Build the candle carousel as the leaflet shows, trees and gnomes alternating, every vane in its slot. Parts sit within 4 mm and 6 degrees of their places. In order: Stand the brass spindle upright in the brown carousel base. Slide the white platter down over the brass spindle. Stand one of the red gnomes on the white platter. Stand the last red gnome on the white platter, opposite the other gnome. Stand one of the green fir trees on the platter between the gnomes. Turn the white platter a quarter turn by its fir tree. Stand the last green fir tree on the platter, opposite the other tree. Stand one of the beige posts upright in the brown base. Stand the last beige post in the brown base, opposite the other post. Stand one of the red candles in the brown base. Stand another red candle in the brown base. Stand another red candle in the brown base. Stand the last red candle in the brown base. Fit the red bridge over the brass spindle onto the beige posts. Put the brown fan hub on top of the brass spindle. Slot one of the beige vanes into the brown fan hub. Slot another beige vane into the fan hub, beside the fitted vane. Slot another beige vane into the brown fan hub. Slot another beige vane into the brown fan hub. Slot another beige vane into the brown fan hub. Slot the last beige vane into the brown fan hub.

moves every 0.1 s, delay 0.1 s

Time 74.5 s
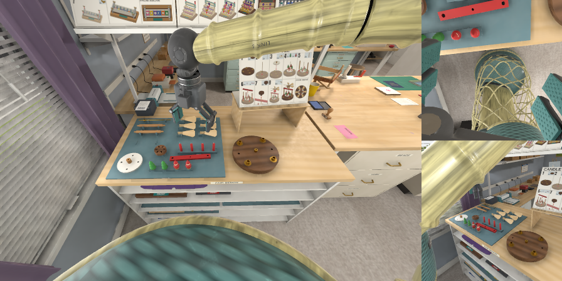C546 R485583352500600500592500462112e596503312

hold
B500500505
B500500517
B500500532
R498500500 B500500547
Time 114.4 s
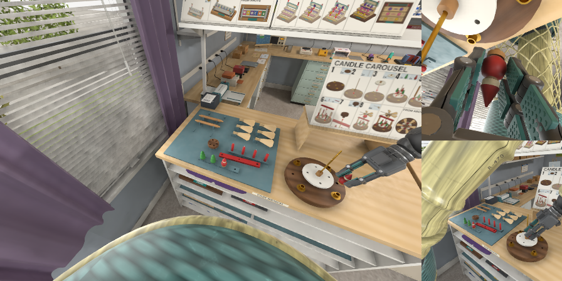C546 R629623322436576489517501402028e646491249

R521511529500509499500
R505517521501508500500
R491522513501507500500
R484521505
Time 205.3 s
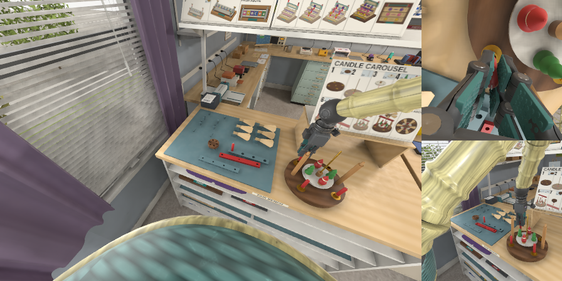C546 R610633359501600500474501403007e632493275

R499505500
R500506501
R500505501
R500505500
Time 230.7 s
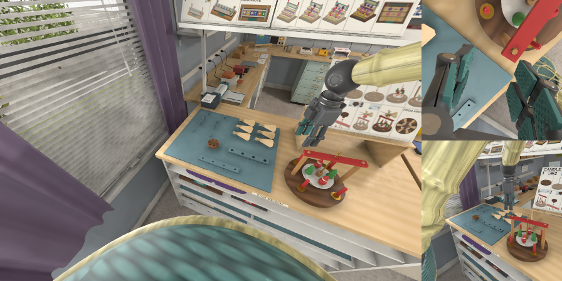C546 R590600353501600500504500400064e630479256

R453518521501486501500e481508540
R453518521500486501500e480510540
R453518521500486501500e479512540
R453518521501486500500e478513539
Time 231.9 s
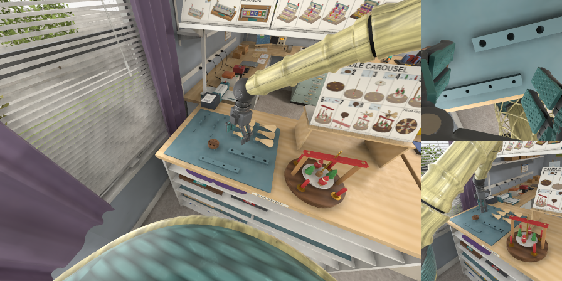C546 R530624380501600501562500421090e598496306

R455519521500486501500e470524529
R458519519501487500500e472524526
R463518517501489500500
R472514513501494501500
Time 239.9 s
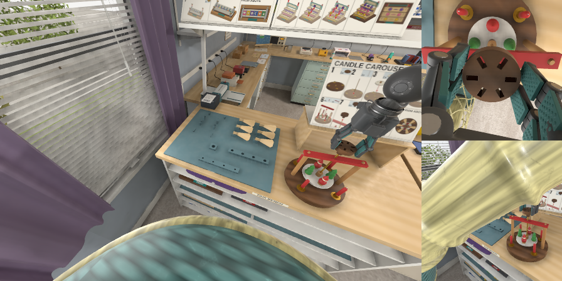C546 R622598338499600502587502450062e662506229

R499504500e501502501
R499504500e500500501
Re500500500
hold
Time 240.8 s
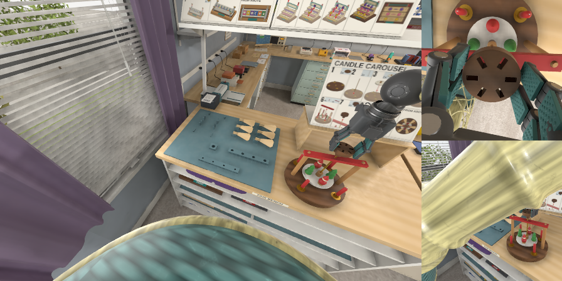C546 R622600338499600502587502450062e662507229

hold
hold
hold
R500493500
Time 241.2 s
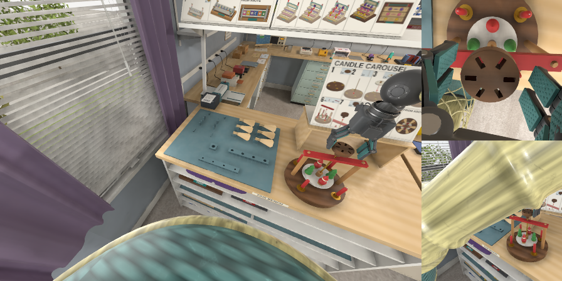C546 R622600338499600502587502450085e662507229

R500481500
R497471502499501501500
R494466506499504501500e492488501
R489472513497508501500e490487512
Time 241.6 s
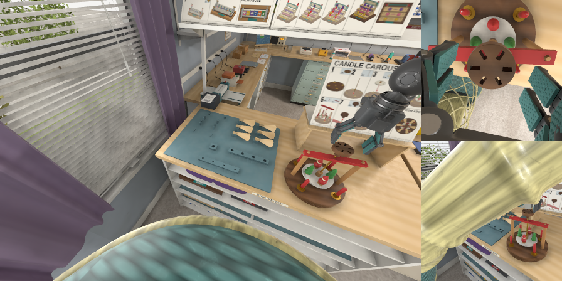C546 R621591339498600502586502449085e661505228

R484485521496511503500
R480498528495514504500
R478508530494516504500
R477514530495517504500
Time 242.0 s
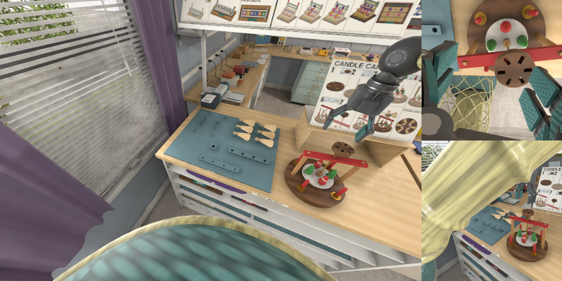C546 R615586348494600496575502434085e655499238

R477517530496517505500e488502539
R479519529496517506460e491507537
R480521529497517506460e491509535
R479522528497517506460e491510533
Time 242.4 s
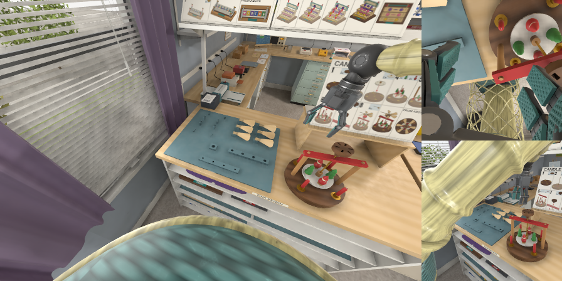C546 R605594361485598491556501417072e649499256

R478521528497517506480e492512531
R479521528498517506500
R480522528499517507500
R480523527499517507500
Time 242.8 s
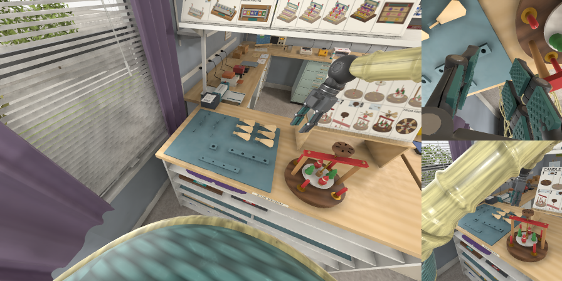C546 R596603373474596492533501406040e645503270

R479523527499518507500e496517524
R479523527500517507500
R479523526500517507500
R478524525500518507500
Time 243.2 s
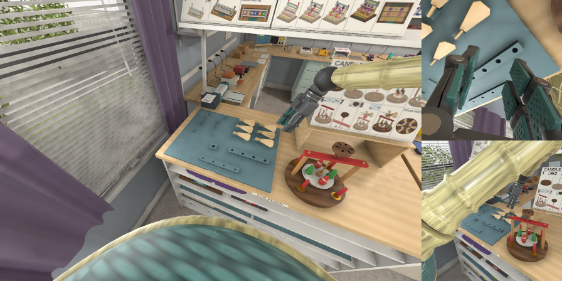C546 R587613385463593498508501400040e642509281

R478524525501518507500e498517517
R477525524502517507500
R477525522502517507500
R477526519503517507500
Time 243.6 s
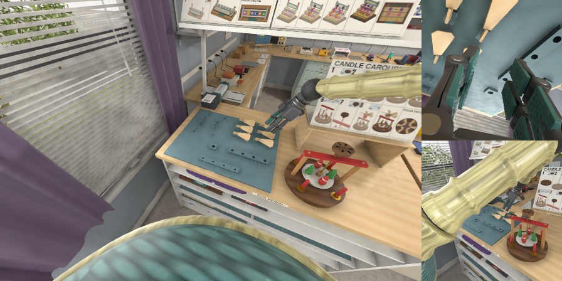C546 R577624396454588509482500402040e639516290

R476525517503517507500
R478523513503514505500
R483518509502507503500e496511511
R489512504e499510507
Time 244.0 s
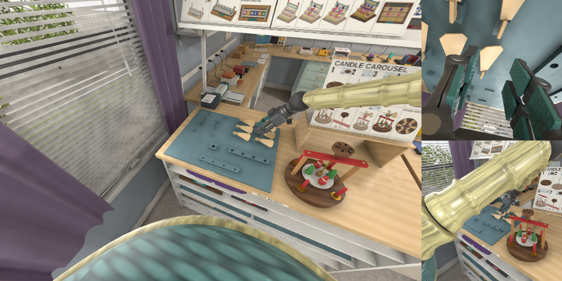C546 R567634403450584521462501408040e636521297

R496506501501501500500e500504502
hold
hold
R500499500
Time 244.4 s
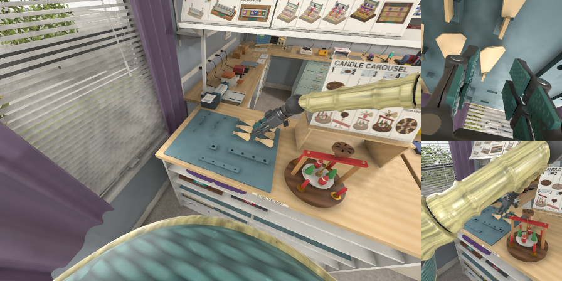C546 R566637404450583523461501408040e636524299

hold
R501501500500500500476
R503510498
R505519497
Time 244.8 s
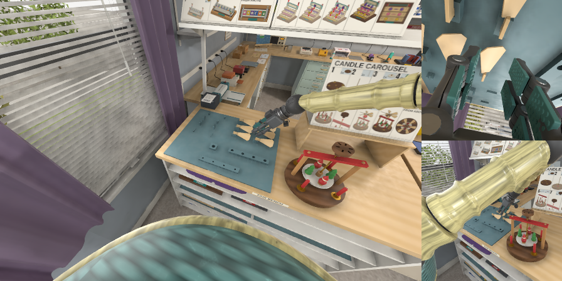C546 R566637404450583523461501408030e636524299

R506523497
R504520498500501500500
R502514499
R500509499500500500500
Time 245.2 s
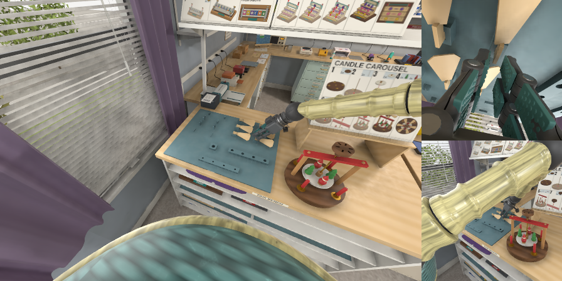C546 R568646403450583523460501408016e637528300

hold
hold
R500499500500500500484
hold
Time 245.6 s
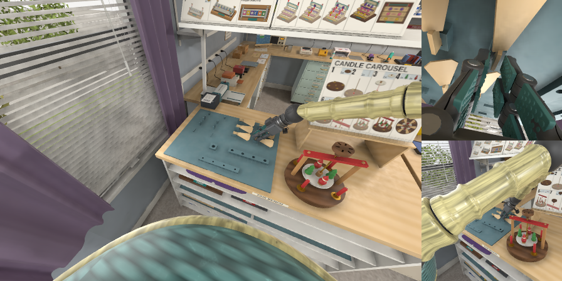C546 R568648403450583523460501408016e637530301

hold
hold
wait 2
R499489500
R500477499e502488492
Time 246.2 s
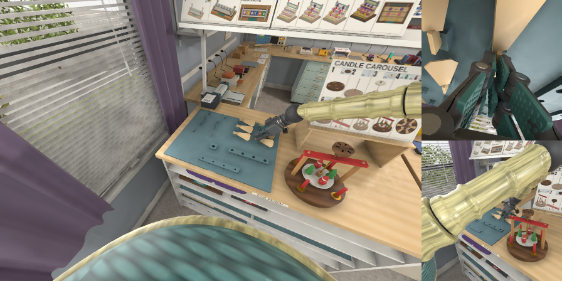C546 R568648403450583523460501408004e637530301

R502466497e503481487
R505460494500499500500e504478483
R508453491e504473478
R510449489499498499500e504471475
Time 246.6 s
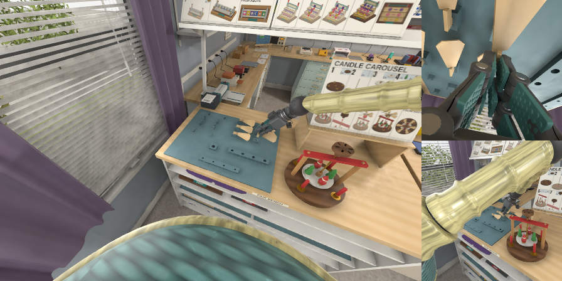C546 R569635401450583523460501408004e638522295

R512447486499497499500e506472472
R514449483499497499500e507475470
R518452479499498499500e510477466
R522455476499498499500
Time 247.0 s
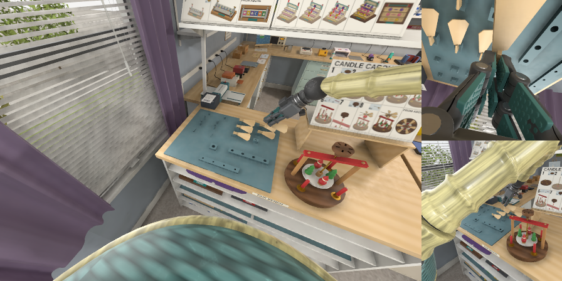C546 R575612395450584521463502407004e641510283

R526459472499498499500
R528464469499497499500
R530470466e518493457
R533475463499498499500e520497455
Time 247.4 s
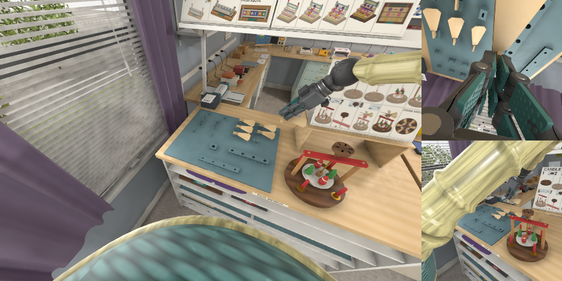C546 R585595384451585520466502406004e646501266

R536481461499497499500e520500455
R536485460e518502455
R537489459498497499500e518505454
R537491458e517508454
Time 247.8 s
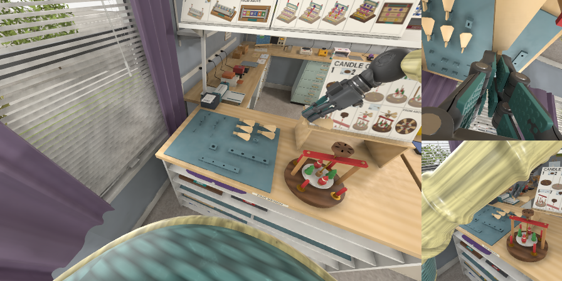C546 R600586367451585518469502405004e655501245

R538493459499498499500e516510454
R537496459499497499500e515513455
R535500461e514515459
R531505466499498499500e512516464
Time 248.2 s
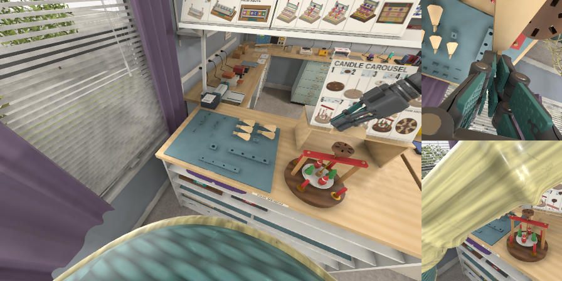C546 R616582349451586516472502404004e662506224

R523508474e509514475
R516509483499499499500e506511484
R508506492e503505493
Re501502499
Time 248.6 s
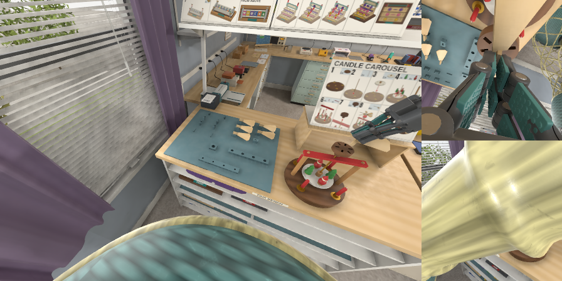C546 R627585337452586515474502404004e666512212

R499500500
hold
hold
R499502500499500499500
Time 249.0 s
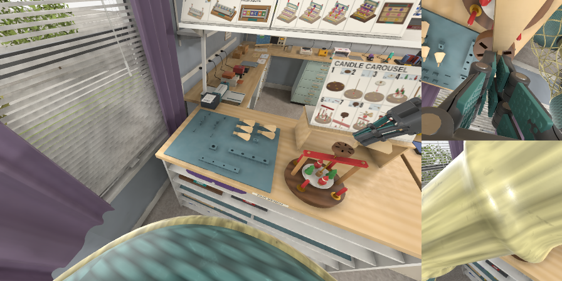C546 R628586337452587514474501404004e667512211

R498503501499501498500
R497504501
R498505500499500499500
R500506500
